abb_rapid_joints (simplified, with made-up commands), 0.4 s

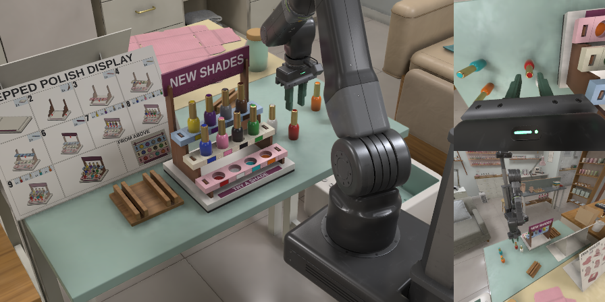R joints 23 42 90 0 48 -17, 480 -253 119, 0 0 -100, 12 99 0, 33. Torso joints 539. Base. Camera -408 765 921, 62 -53 -58, -67 -74 -3
MoveAbsJ [23.5,42.0,90.0,0.1,47.9,-16.9], v10, fine, tool0;
g_MoveTo 33.2;
Set_torso [538.7];
Set_base [0.0,0.0,0.0];

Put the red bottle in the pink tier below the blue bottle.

MoveAbsJ [23.4,45.1,90.4,0.2,44.4,-16.9], v80, fine, tool0;
Set_base [-0.1,-0.1,0.0];
